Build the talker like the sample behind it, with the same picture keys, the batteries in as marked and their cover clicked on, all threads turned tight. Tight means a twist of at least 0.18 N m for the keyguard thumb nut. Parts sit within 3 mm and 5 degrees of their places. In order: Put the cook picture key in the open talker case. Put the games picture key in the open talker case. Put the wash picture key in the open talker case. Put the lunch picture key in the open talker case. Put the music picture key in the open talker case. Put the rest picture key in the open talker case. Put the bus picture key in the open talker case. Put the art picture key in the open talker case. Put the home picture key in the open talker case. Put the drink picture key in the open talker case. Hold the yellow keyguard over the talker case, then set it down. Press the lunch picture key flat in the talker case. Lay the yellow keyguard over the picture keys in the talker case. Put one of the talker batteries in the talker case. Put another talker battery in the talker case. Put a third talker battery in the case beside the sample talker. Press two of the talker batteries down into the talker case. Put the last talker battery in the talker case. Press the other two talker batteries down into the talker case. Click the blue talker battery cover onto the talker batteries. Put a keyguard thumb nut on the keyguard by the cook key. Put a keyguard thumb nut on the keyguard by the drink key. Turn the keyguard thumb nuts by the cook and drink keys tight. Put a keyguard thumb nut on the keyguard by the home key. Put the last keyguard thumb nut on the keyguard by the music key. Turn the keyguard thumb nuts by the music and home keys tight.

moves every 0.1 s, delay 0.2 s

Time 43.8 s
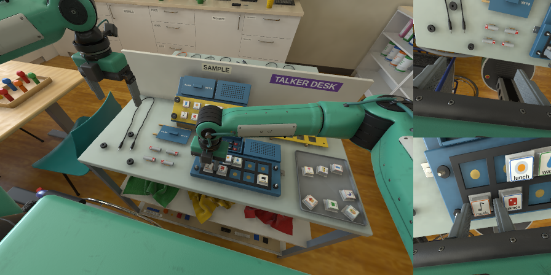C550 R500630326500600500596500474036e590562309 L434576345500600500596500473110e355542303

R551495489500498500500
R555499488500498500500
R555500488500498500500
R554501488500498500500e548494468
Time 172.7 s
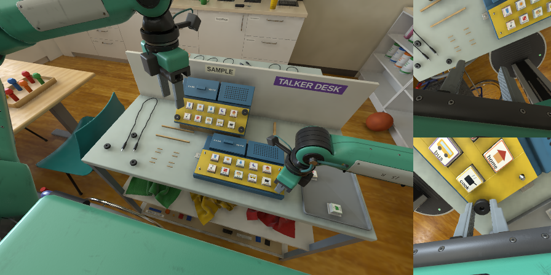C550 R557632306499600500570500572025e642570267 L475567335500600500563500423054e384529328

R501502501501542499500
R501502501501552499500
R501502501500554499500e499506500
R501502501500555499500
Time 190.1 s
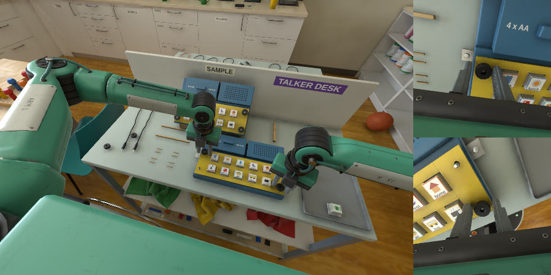C550 R557633306500600500592500462033e641574266 L494633341500600500600500491032e403559342

R500499499500446501500 L500500500500445500500
R500499499501449500500 L500499499500449500500e500502500
R500499499501467500500 L500499499500468500500
L499499499500488500500
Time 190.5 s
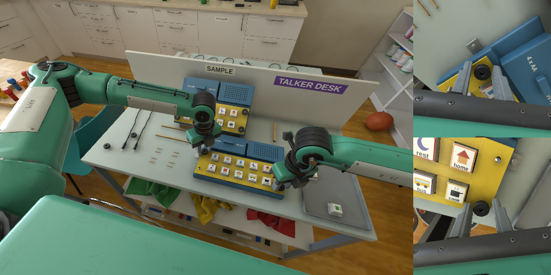C550 R557633306500600500593500538033e641571267 L494633342500600500577500564032e403560342

hold
hold
R499499499500500500476 L500499499501500500477
hold
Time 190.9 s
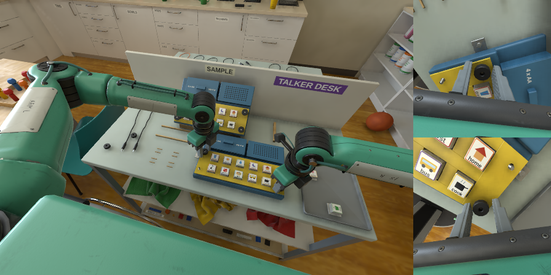C550 R557633306500600500588500548033e641571267 L494633342500600499569500572032e403561342

hold
hold
R501500500500504499500 L500499498500504500500
R501500500500523499500 L500499498500524500500
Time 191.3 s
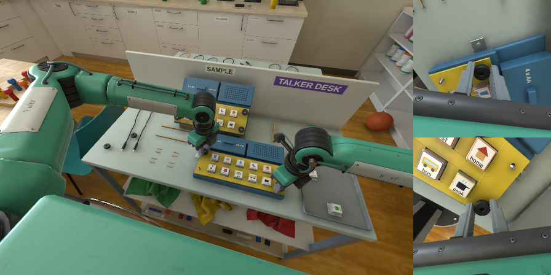C550 R557633306500600500588500548025e641571267 L494633342500600500569500572024e403561342

R501500500500545499500 L500499498500545500500
R501500500500556499500 L499499498500555500500e502495501
R501499500500558499500e500505499 L499499498500557500500
R501499500500557499500 L498499498500558500500
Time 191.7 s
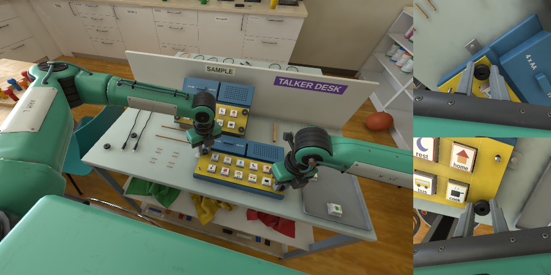C550 R557632306500600500600500497025e641573266 L494633342500600500596500527024e403559342

R501499500500557499500 L498499498500558500500
R501499500500558498500 L497499498500558501500
R500499500500558498500 L497499498500557501500
R500499500500558498500 L496499498500557501500e501496501
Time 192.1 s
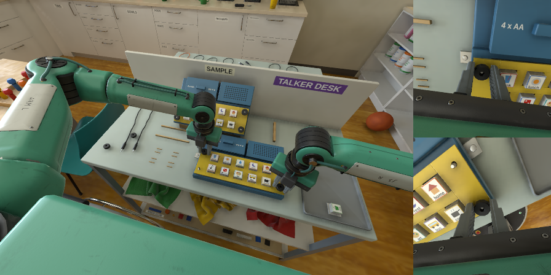C550 R557633306499600500565500424025e641576265 L494633342501600500585500447024e403558342

R500499500500558499500 L496499498500558501500e501495501
R500499500500558499500e499504500 L496499499500558501500e501495500
R500499501499558499500 L495499499500558501500e500496500
R500499501499558499500 L495499500501558501500e500496500
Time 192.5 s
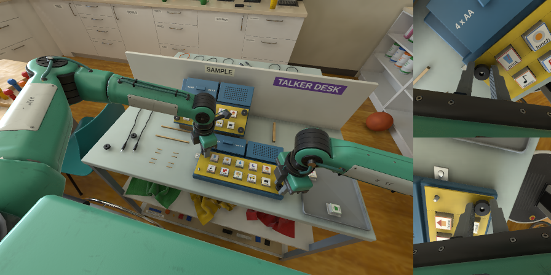C550 R557633306499600500487500401025e640580265 L495634341501600500517500402024e404557343

R500499501500558499500 L495499500501558501500e500496500
R500499501500558499500 L495499501501557501500e500497500
R500499501500559499500 L495499501501557501500e500497500
R500499501500558499500 L496499502501557500500e501496500
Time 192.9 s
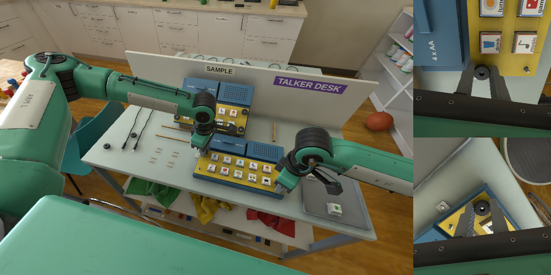C550 R557632306499600500418499443025e640582265 L495633341501600499438500421024e404555343

R500499502500558499500 L496499502501558500500e501495500
R500499502500558499500 L496499502501558500500e501495500
R500499502500558499500e495514499 L497499503501557500500
R500499502500558499500 L497499503501557500500
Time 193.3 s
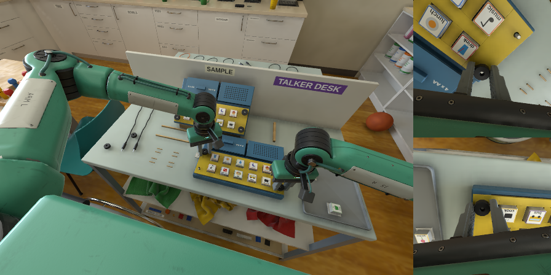C550 R557633306499600500403499523025e639586264 L494633341500600499400500493024e405554343

R501499502500558499500 L498499503501558499500
R501499502500558499500 L498499503501558499500e500496500
R501499502500555498500 L498499502501554499500
R501499501500535498500 L499499502501534499500
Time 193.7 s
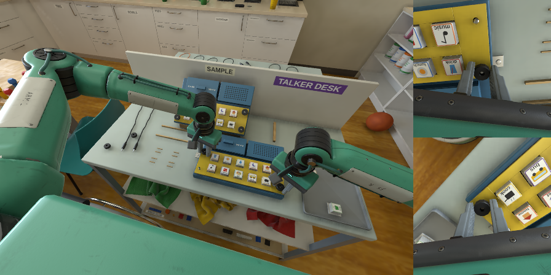C550 R557634306499600500451499587025e638593262 L494634341500600499428500569024e405554343

R501498501500514499500
L499499502500503500500
hold
hold
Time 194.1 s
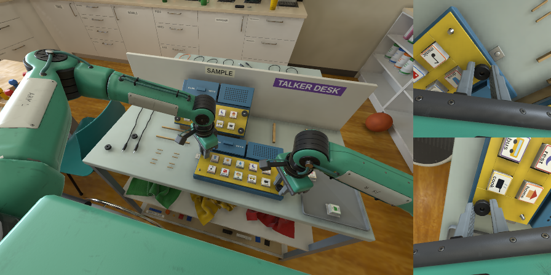C550 R557635306500600500480500598025e637595262 L494635341500600500452500588024e405554343

R501498501500500499510 L499499502501500500510
R501498501500500499508 L499499502501500500508
R500499500
hold
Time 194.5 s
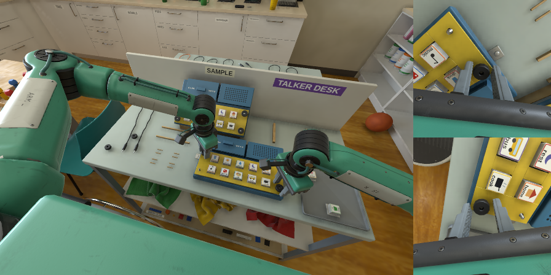C550 R557635306500600500480500598034e637595261 L494635342500600500452500588034e405554343

R500499498500497500500 L500498498500496500500
R500499499500480500500 L500498498500477500500
R500499499500462500500 L500499499500457500500
R499499500500453500500 L500500500500448500500e499504500
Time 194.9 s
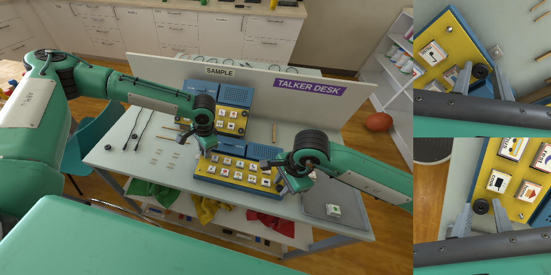C550 R557635306500600500469500595033e637594262 L494635342500600500441500581032e405554343

R499499500500451501500e503490503 L499500499500446500500
R500499499500451501500 L500499499500445500500
R500499499501451500500 L500498499500445500500
R499500498500451500500 L499500499500445500500
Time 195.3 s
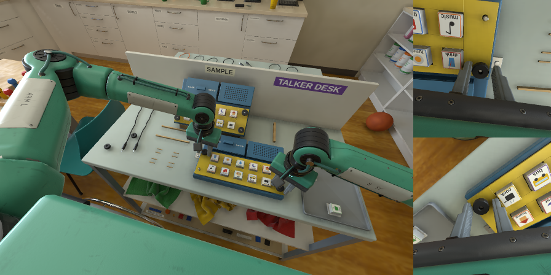C550 R557634306500600500415500552033e639590263 L494635342500600500401500515032e405555343

R500499499500451500500 L499499499500445500500e500503500
R500499499500451501500 L500499499500445500500
R500499499500450501500 L500499499500445500500
R500499499500450500500e502489503 L500500499500445500500e500504500
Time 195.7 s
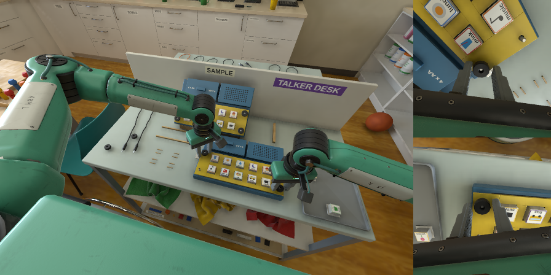C550 R557634306500600500401500483033e639587263 L494635341500600500421500439032e404557343

R500499499500451500500 L499499499500446500500
R499499499500451501500 L500499499500446500500
R499500499500451501500 L500500499500445500500e500505500
R500499500501451501500 L500499500500445500500
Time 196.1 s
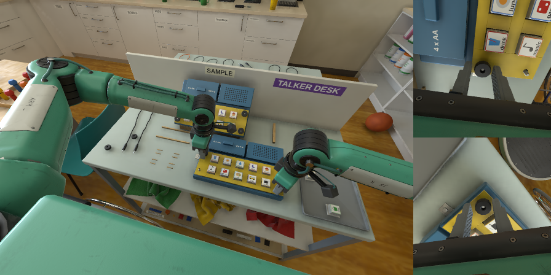C550 R557635306500600500438500422033e640583264 L494635341500600500488500401032e404559342

R500499500501451501500 L500499499500445500500e500504500
R500499499500451500500 L499499499499445500500
R500499499500451500500 L499499499499445500500e501503500
R499499499500451500500e501492503 L499500499500445500500
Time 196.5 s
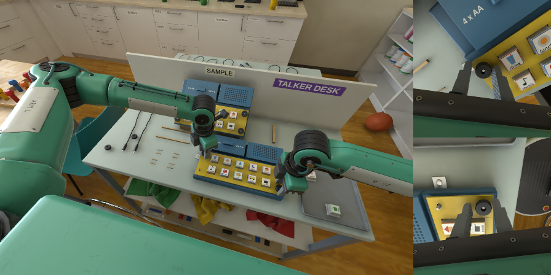C550 R557635306500600500505500400033e640580265 L494635342500600500564500423032e403561342

R499499499500451500500 L500499499500446500500
R499499499500450501500 L500499499500445500500
R500500499500450501500 L500499499500445500500
R500499499500451500500e501491502 L500499499500445500500e501506501
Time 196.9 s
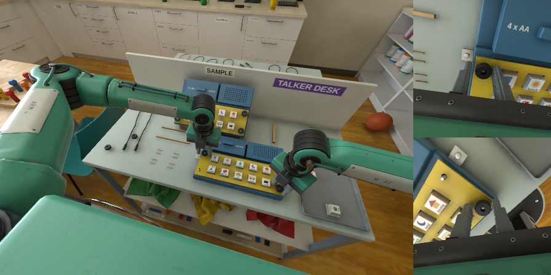C550 R557635306500600500570500429033e641577266 L494635342500600500600500493032e403563342

R500499499500451500500 L500500499500445500500
R500499499500451500500 L500499499500445500500e501504500
R500499500500454501500 L499499499500449500500
R499499499500471501500 L500499499500468500500
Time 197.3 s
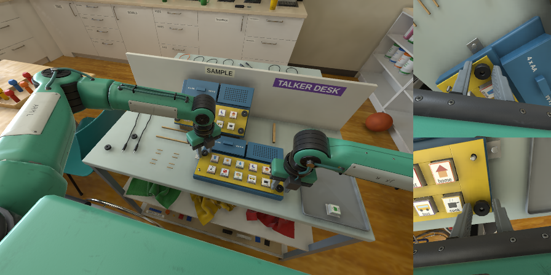C550 R557635306500600500600500493033e641573267 L494635342500600500574500567032e403565342

R499499499500489500500 L500499499500488500500
L500499499
hold
R500499499501501500476 L500500499500501500477
